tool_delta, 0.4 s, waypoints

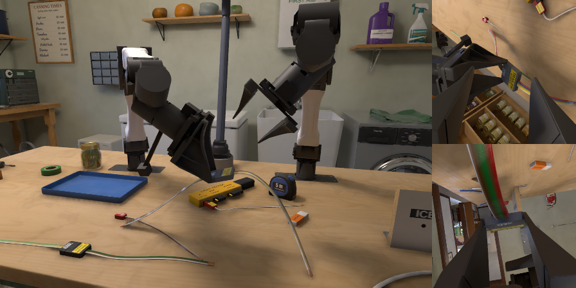R -15 189 527, 81 57 -13, 15 0 99, 48. L 70 104 578, -67 74 6, 72 67 -18, 71. Camera 333, 0 24 97, 100 0 0

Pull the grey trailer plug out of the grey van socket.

R500500500500500500490 L489504499503502434500
